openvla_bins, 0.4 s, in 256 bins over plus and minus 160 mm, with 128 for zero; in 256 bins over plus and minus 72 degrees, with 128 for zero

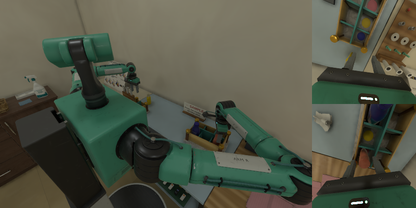R 363 191 829, 6 82 56, 25 -56 79, 52. L -184 -118 1244, 7 81 58, -83 -27 49, 49. Base. Camera 772, -6 -82 -56

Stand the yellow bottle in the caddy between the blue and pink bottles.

150 103 83 128 128 128 120 185 126 154 127 128 128 114 128 128 128
